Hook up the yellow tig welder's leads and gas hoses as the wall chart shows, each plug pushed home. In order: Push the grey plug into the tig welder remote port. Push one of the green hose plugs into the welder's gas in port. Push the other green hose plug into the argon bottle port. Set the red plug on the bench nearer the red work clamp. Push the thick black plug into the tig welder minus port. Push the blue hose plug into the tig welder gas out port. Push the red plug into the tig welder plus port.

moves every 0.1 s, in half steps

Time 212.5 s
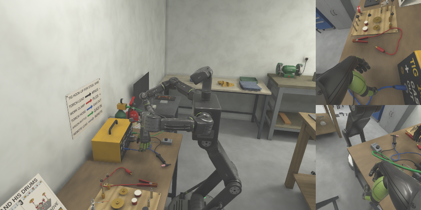C523 R493709677523591535536525410015t517526607i517569608m506543574r490540566l479539560e537636703 L468709565464590524467463587056t515493625i521422625m504422625r488421622l472424609e494637510

L515494462531442514500t500491500i500505500m500505500r500505500l500503500
L508496462527440514500t500489500i500505500m500505500r500505500
L503496465522440514500t500499500i500501500m500501500r500503500
L501498466515438513500t500489498i499508499m500505499
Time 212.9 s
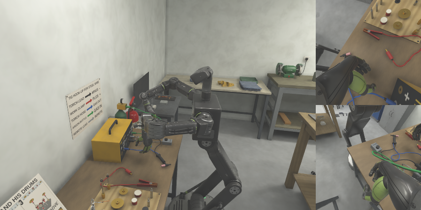C523 R493709677523591535536525410015t517526607i517569608m506543574r490540566l479539560e537637703 L468708557445581520439444557041t515484625i521428625m504428625r488428622l472426609e499639496

L500498464511436508500t500495500i500501500m500501500
L498500465504434503500m500501500e505500488
L497502466501434497500t500493499i500503500m500502500
L494504470499436489500t500499500i500499500m499500500
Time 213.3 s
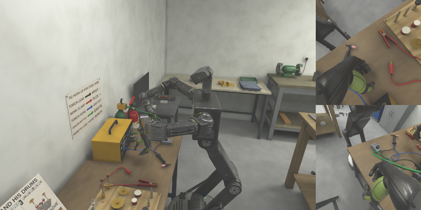C523 R493709677523591535536525410015t517526607i517569608m506543574r490540566l479539560e536636703 L467709549441580494420443520029t515475624i521432625m504430625r488428622l472426609e500640493

L493508468498436483500t500501500m500499500
L489508468499438476500
L484510468504442471500
L472510469507444470500
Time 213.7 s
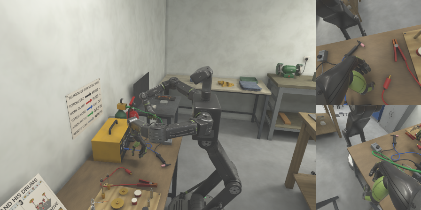C523 R493709677523591535536525410015t517526607i517569608m506543574r490540566l479539560e536636703 L465712542465590473411459480034t515477624i521429625m504429625r488428622l472426609e499643493

L461512470510446466500
L451512473514450466500
L446514476516452470500
L449514478514460475500
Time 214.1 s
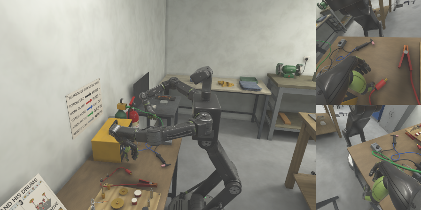C523 R493709677523591535536526410015t517526607i517569608m506543574r490540566l479539560e537636703 L455715536498597477418485445034t515477624i521429625m504429625r488428622l472426609e496650499

L459516480511470481500
L468518480508478485500
L470520479507480488500
L480526481505484493500
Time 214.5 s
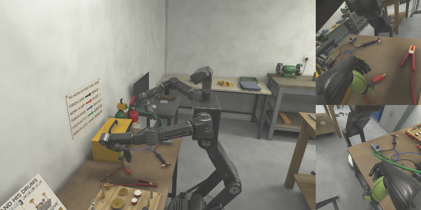C523 R493709677523591535536526410015t517526607i517569608m506543574r490540566l479539560e537636703 L448719533514598485428499431034t515477624i521429625m504429625r488428622l472426609e493658511

L490534480503492496500
L497526484
hold
L505498497
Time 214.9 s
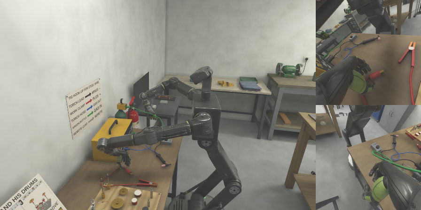C523 R493709678523591535536525410015t517526607i517569608m506543574r490540566l479539560e537636703 L447724531515598486429501430034t515477624i521429625m504429625r488428622l472426609e491663522

hold
hold
hold
hold
L519514506498502501500
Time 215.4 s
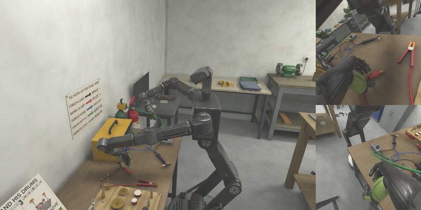C523 R493709677523591535536525410015t517526607i517569608m506543574r490540566l479539560e537636703 L447724530515598485429500430034t515477624i521429625m504429625r488428622l472426609e491663521

L531530509498504501500
L529538506501504502500
L517538503
L509532500
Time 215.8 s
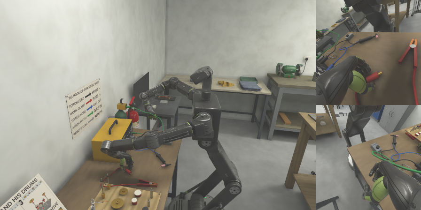C523 R493709677523591535536526410015t517526607i517569608m506543574r490540566l479539560e537636703 L451732532513598485427499431034t515477624i521429625m504429625r488428622l472426609e493665512

L505522502
hold
L504506498r499500500
hold
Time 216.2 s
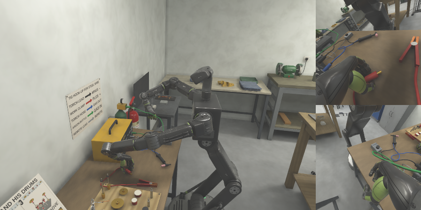C523 R493709677522591535536525410015t517526607i517569608m506543574r490540566l479539560e537636703 L451734532513598485427500431033t515477624i521429625m504429624r488429621l472426609e493666514

Lm499499501
Lt500496500i500504500m499503501r499504501l500505500
L504502498
L502500499t500496500i500504500m500504501r500504500l500505500
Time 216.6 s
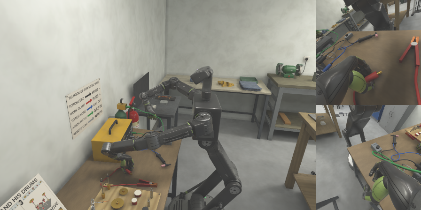C523 R493709677523591535536525410015t517526607i517569608m506543574r490540566l479539560e536636703 L451734532514598486427500431027t515474624i521432625m504431625r487431622l472431609e493666514

Lt500496500i500505500m500505500r500506500l500505500
Lt500496500m500505500r500506500l500505500
Li500505500m500505500r500505500l500505500
Lt500496500i500505500m500505500r500505500l500505500
